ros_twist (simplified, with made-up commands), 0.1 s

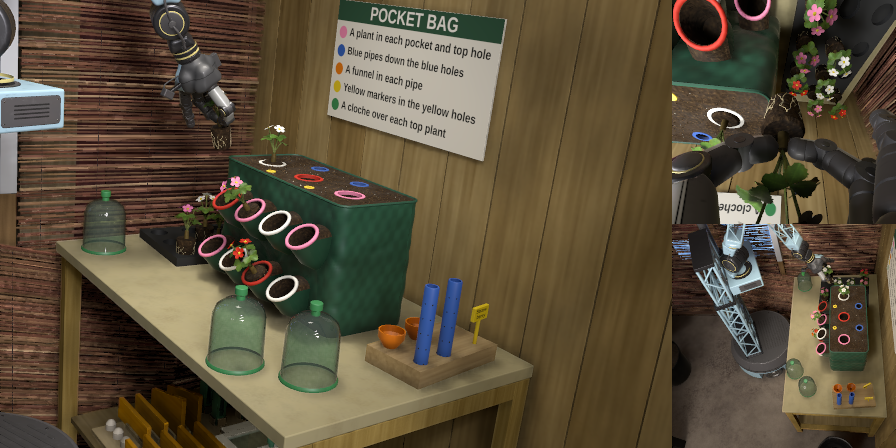R 572 -201 366, 52 -18 -84, 31 95 -1, 7, tips 0 -18 158, 30 99 175, 0 13 160, -30 102 174. Camera -953 -1412 682, 84 47 -27, 52 -85 11

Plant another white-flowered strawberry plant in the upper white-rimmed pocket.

twist: {linear: {x: -0.028, y: -0.103, z: 0.042}, angular: {x: -0.12, y: -0.07, z: 0.33}}
gripper: {position: 0.000}
thumb: {thumb_x: 0.000, thumb_y: 0.000, thumb_z: 0.000}
index: {index_x: 0.000, index_y: 0.000, index_z: 0.000}
middle: {middle_x: 0.000, middle_y: 0.000, middle_z: 0.000}
ring: {ring_x: 0.000, ring_y: 0.000, ring_z: 0.000}
